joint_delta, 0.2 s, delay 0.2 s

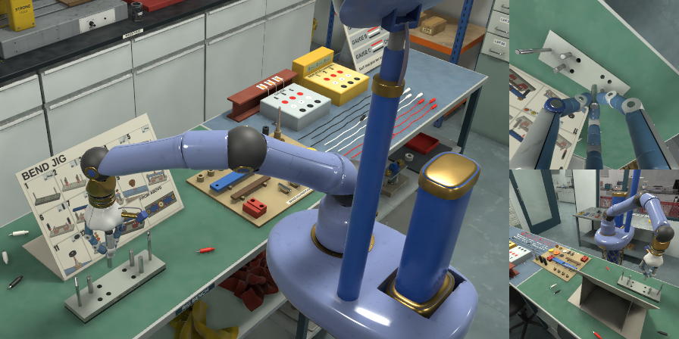R joints -73 55 -45 69 37 70 -66, 437 438 150, 1 -1 -100, -9 100 -1, 7, tips 0 -11 146, 10 6 146, -9 5 146. Torso joints 596. Base. Camera -541 1114 1218, 51 -64 -58, -75 -66 5

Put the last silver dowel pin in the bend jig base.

R508580537417515482503493t500510495i487493493m513492492 B500500500
